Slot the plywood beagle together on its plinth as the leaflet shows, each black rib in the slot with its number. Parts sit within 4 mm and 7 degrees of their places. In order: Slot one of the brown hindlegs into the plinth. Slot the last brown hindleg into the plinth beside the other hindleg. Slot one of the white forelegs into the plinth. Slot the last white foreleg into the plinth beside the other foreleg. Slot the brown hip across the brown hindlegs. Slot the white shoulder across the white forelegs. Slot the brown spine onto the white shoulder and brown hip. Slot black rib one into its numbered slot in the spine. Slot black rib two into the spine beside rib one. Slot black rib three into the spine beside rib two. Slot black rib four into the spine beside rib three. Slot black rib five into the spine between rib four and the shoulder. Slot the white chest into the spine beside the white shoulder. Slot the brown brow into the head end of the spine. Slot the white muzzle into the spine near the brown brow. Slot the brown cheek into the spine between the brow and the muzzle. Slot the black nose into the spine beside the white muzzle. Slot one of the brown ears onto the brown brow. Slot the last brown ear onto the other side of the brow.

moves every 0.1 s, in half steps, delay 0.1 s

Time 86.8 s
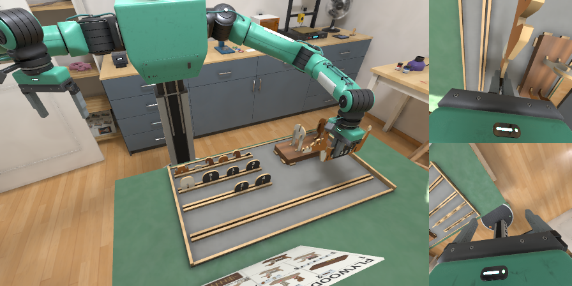C540 R394579376499600501400499508110e310543409 L607639396501600499468501595006e601583488

L466440604
L464446607e519436592
L464454604
L468464592
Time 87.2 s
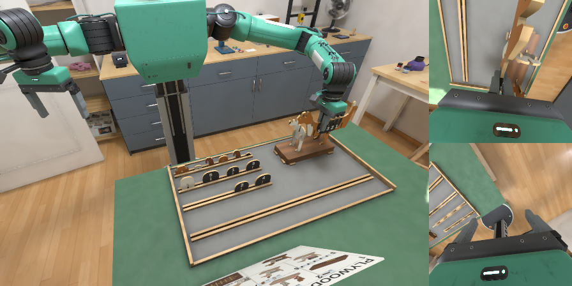C540 R394579376499600501400499508110e310543409 L600627419501600499468501595006e606571510

L473478573
L482498545
L493512522502500501500
L498514509
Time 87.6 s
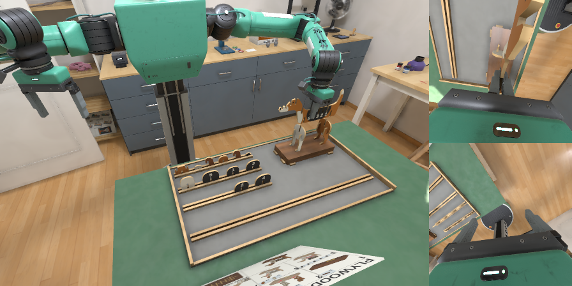C540 R394579376499600501400499509110e310543409 L595624432500600499468501595006e607560524

L500510503
hold
hold
hold
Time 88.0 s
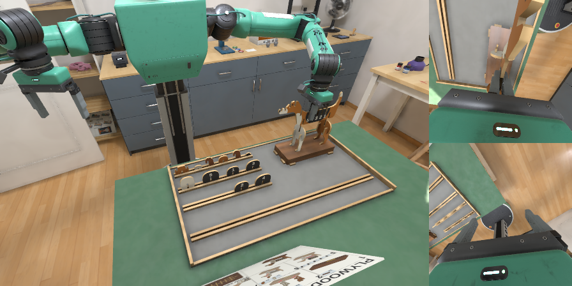C540 R395579376499600501400499508110e310543409 L595626432500600500468500595006e607560525

hold
L499500502
L498504503
L499506504
L499508504
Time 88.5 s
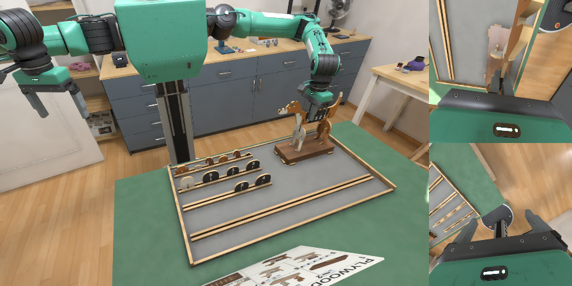C540 R395579376499600501400499508110e310543409 L595627432500600500468500595006e607560525

L499508502
L499510502
L499510502
L499508502
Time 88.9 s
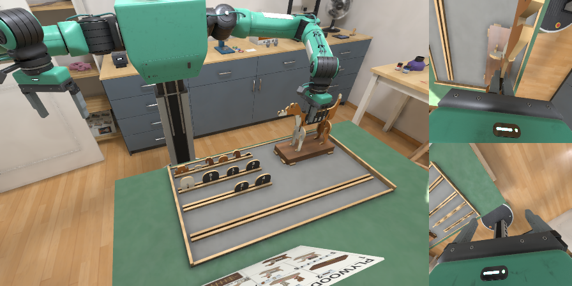C540 R394579376499600501400499508110e310543409 L595629433500600500468500595006e607560525

L499508502
L499508502
L499508502
L499508502
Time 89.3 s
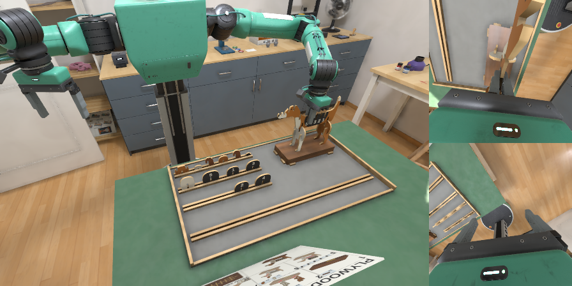C540 R394579376499600501400499508110e310543409 L595631433500600500468500595006e607561524

L499510502
L499510502
L499508502
L499508502
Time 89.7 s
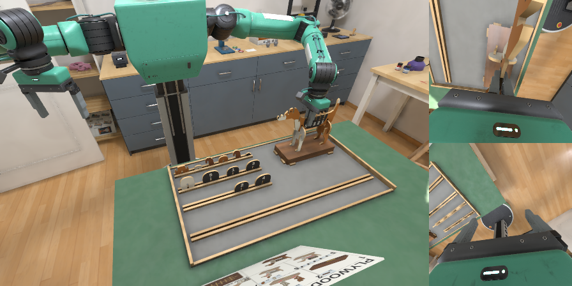C540 R394579376499600501400499508110e310543409 L595634433500600500468500595006e607562524

L499508502
L499508502
L499508502
L499508502
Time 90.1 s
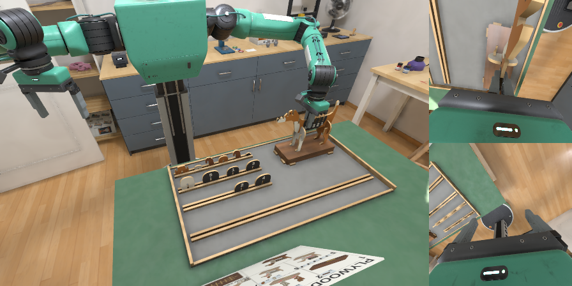C540 R394579376499600501400499508110e310543409 L595636433500600500468500595006e607563524

L499508502
L499508502
L499508502
L498508503
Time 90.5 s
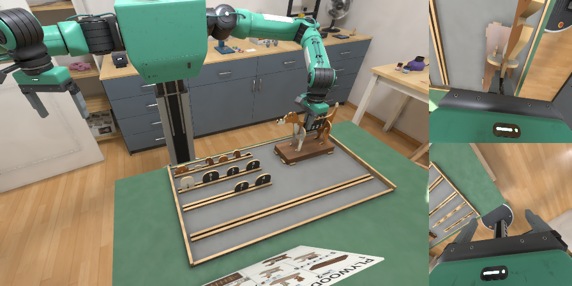C540 R394579376499600501400499508110e310543409 L595639433500600500468500595006e607564523

L498510503
L499510502
L499508502
L499508502
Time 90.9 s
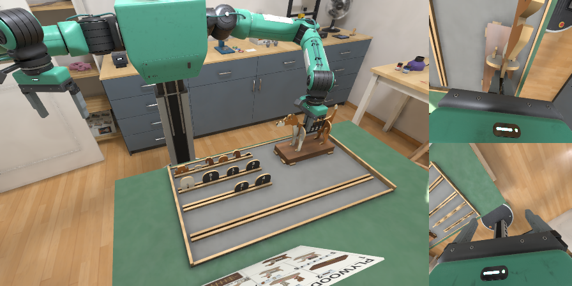C540 R394579376499600501400499508110e310543409 L595641433500600500468500595006e607564523

L499508502
L499508502
L499506502
hold
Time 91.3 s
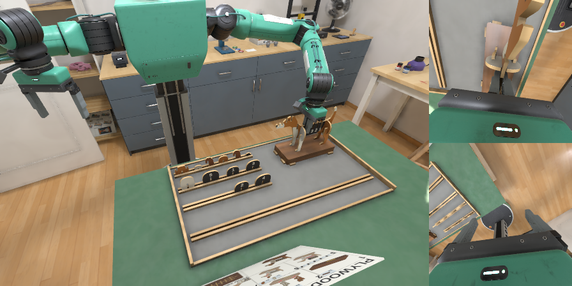C540 R394579376499600501400499508110e310543409 L595643433500600500468500595006e606565523

hold
hold
L499500502500500500510
L499500502500500500508
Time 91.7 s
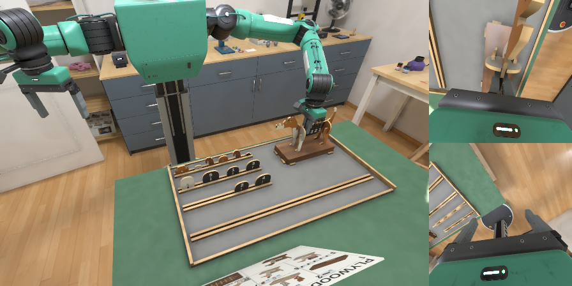C540 R394579376499600501400499508110e310543409 L595644433500600500468500595006e606566523

hold
hold
L499496502
L499484502
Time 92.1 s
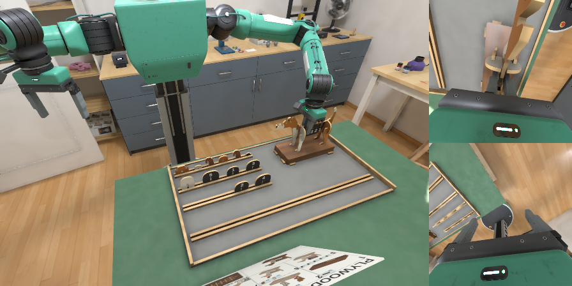C540 R394579376499600501400499508110e310543409 L595644433500600500468500595014e606566523

L500468503
L498444503
L494422501500500500503
L484406495
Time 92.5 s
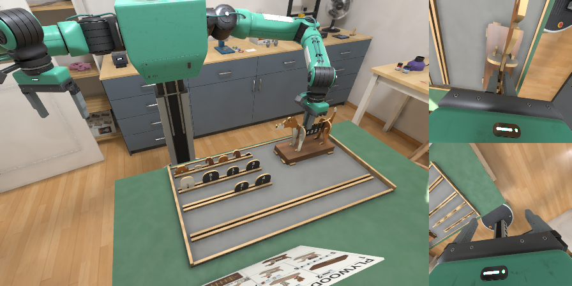C540 R395579376499600501400499508110e310543409 L595635433500600500468500595015e607563524

L466402488
L443416478
L424440470
L407470462
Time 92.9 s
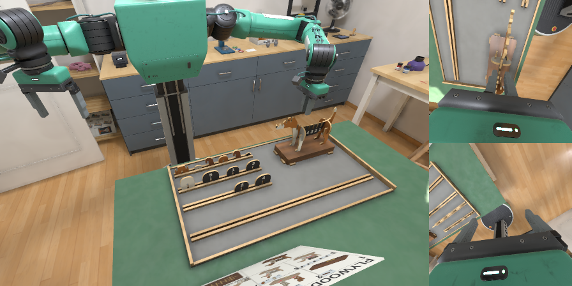C540 R394579376499600501400499508110e310543409 L583615428500600500468500595017e607564518

L397492456
L395514455e488558406
L397528456
L400538459
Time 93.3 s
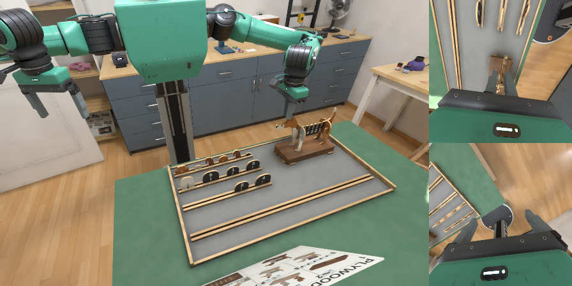C540 R394579376499600501400499508110e310543409 L564616419500600500468500595017e606573504

L399546460
L403550461
L406556461
L409558461
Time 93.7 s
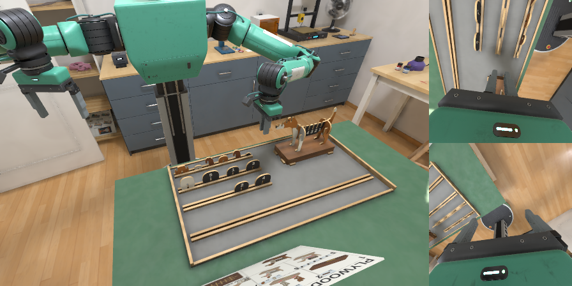C540 R394579376499600501400499508110e310543409 L541627410500600500468500595017e598587485

L410560462
L412564463
L415566466
L427564470
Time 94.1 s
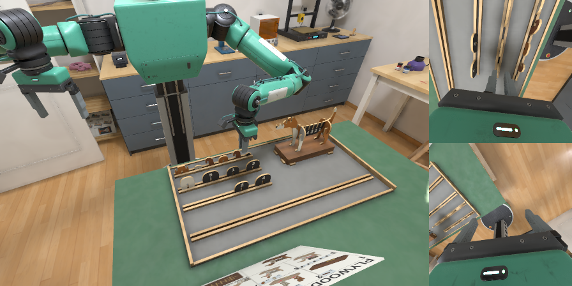C540 R394579376499600501400499508110e310543409 L521641401500600500468500595017e586599469

L442560477
L463550486
L485538496
L497524500
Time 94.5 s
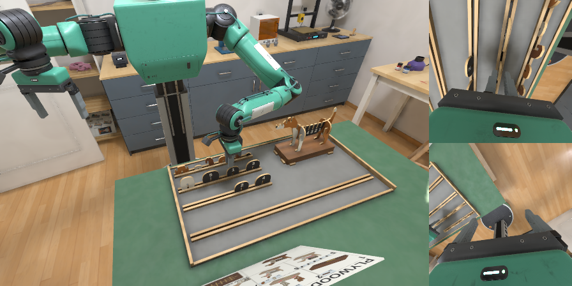C540 R394579376499600501400499508110e310543409 L510653396501600500468500595017e576607462

L500512503
L502504501
hold
hold
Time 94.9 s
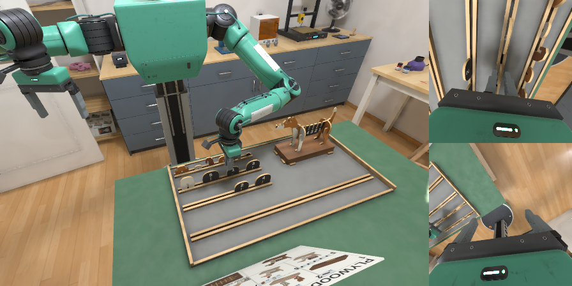C540 R394579376499600501400499508110e310543409 L510656396500600500468500595017e575608462

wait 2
L502498504
L503498505
hold
L502500501
hold
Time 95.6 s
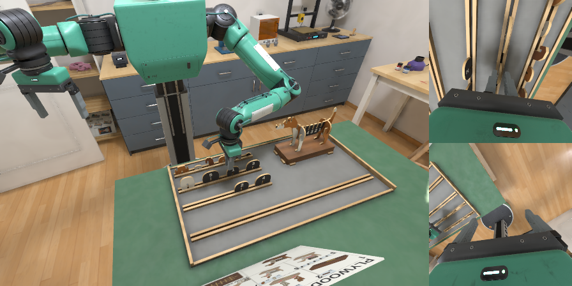C540 R394579376499600501400499508110e310543409 L510656397500600500468500595017e576608463

hold
L500504503
L500512503
L500522503
L502526501
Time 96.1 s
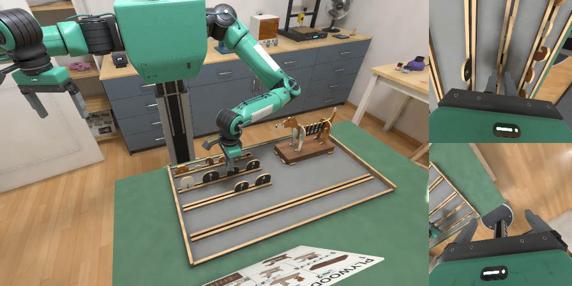C540 R394579376499600501400499508110e310543409 L510658397500600500468500595017e575609463

L502522501
L500516503
L500508503
L502502501
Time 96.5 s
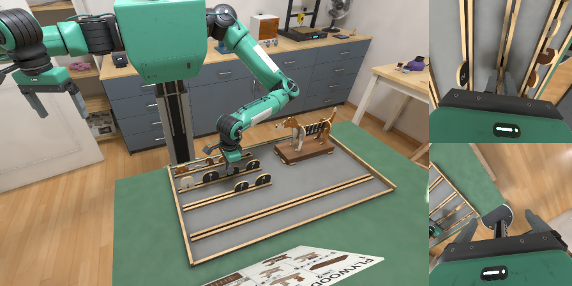C540 R394579376499600501400499508110e310543409 L510663396500600500468500595017e575610464

hold
L500498503500500500483
hold
hold
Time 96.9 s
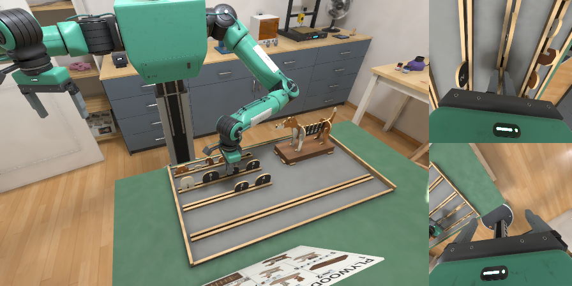C540 R394579376499600501400499508110e310543409 L510663396500600500468500595005e575610464

hold
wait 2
L503484502
L505464504
L516438502500496500500
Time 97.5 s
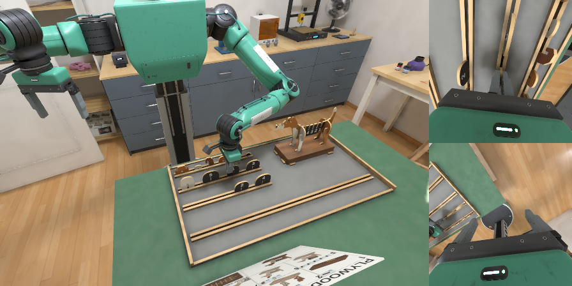C540 R394579376499600501400499508110e310543409 L510661397500600500468500595005e575610464

L532418502500492500500
L557412502500486500500
L579414507500478500500
L593416512500468500500
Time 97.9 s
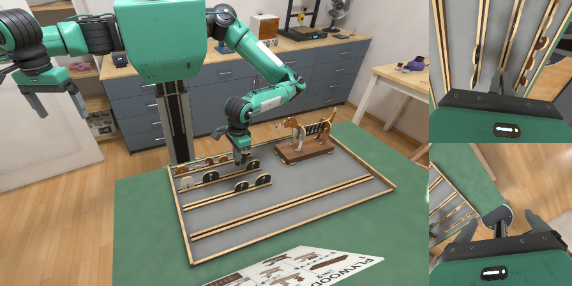C540 R394579376499600501400499508110e310543409 L520644396501600500460501592005e580604464

L599422517500458500500e560432537
L601428521500452500500e560428543
L603432525500448500500e550444553
L603438531502446501500
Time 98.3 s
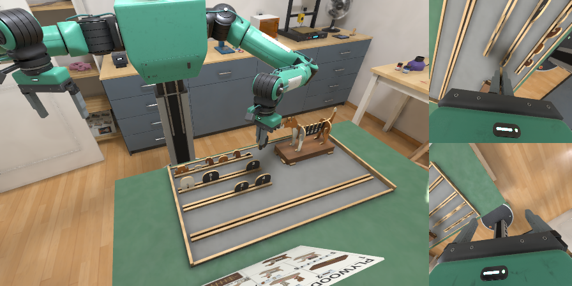C540 R394579376499600501400499508110e310543409 L542627400501600500432501574005e593591473

L605442532502446501500
L608448537501446498500
L607454542501446498500
L609462546500446500500
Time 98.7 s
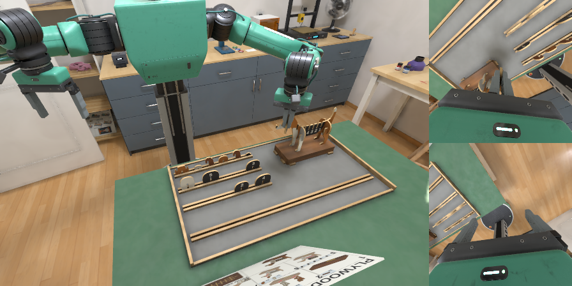C540 R394579376499600501400499508110e310543409 L565615407500600500408500540005e602581488

L610470549500446500500
L610480554500446500500
L606492559500448500500
L604508565501454498500
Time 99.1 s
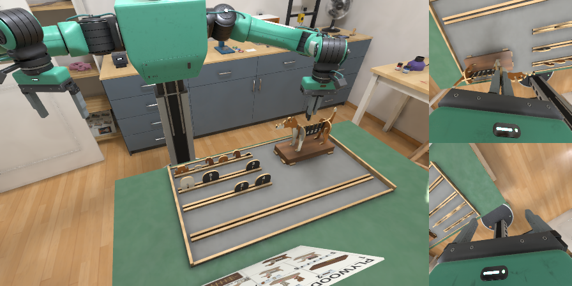C540 R394579376499600501400499508110e310543409 L590610418500600501400500499005e606572506

L597524564501462498500
L584540562500470500500
L566548552498478499500
L541546535500488497500
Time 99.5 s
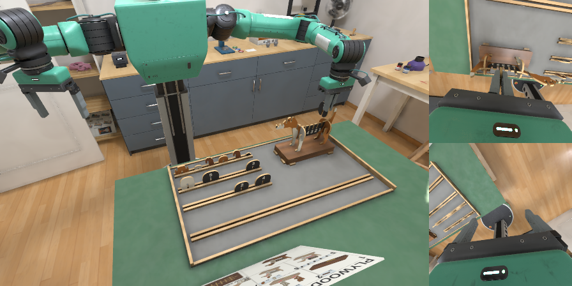C540 R395579376499600501400499508110e310543409 L611617431500600501404500472005e607561522

L518538519501494498500
L504524508500498500500
L500512503
L498504503
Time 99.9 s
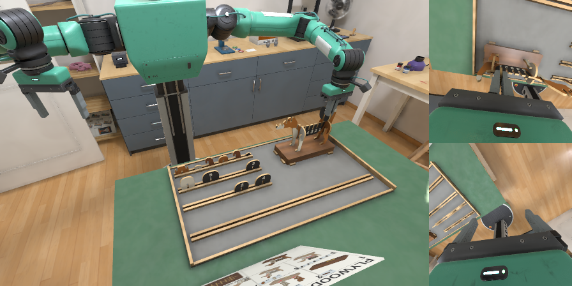C540 R395579376499600501400499508110e310543409 L615624435500600501405501468005e607559527

hold
hold
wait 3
L497498500
L496498499
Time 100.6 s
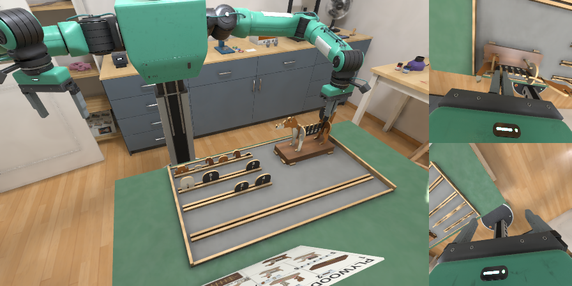C540 R395579376499600501400499508110e310543409 L615625435500600501405501468005e607559527

hold
hold
hold
L498500503
L498504503
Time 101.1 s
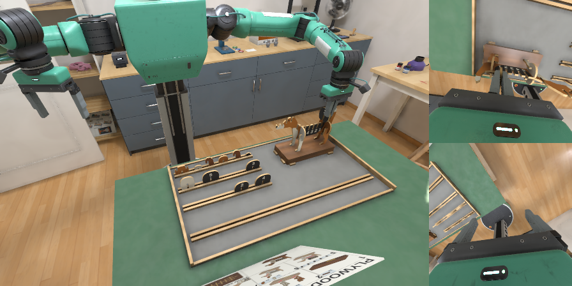C540 R395579376499600501400499508110e310543409 L614625434500600501405501468005e607559527

L498508503
L498508503
L499508502
L499510502
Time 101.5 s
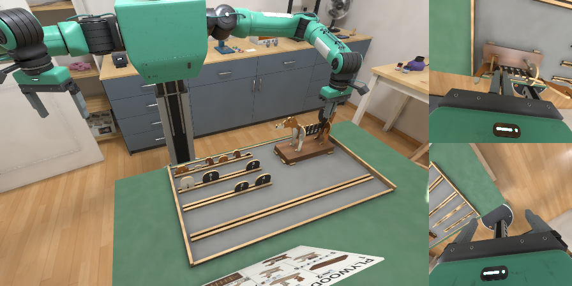C540 R395579376499600501400499508110e310543409 L614627435500600501405500468005e607559527

L499510502
L498508503
L498508503
L500508503
